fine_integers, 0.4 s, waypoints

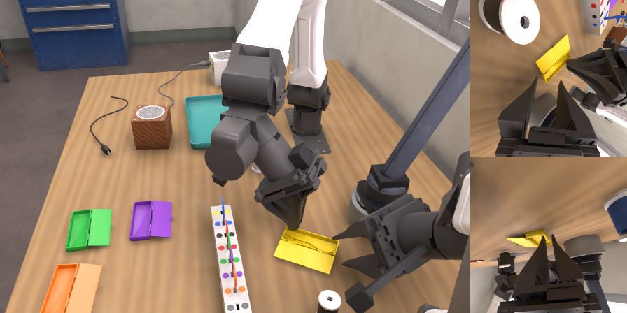R 145 11 820, -56 29 -78, -47 -88 1, 12. L 88 93 839, 35 -64 -68, 33 -60 73, 37. Camera 263 482 1285, -4 -82 -58, -100 6 -1
14526,1101,82039,-27427,6913,9797,1242,8787,9281,83857,22581,5812,2535,3695

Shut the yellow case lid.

14374,1366,81691,-27362,6787,9720,1241,9250,9050,82791,22455,6012,2665,3696
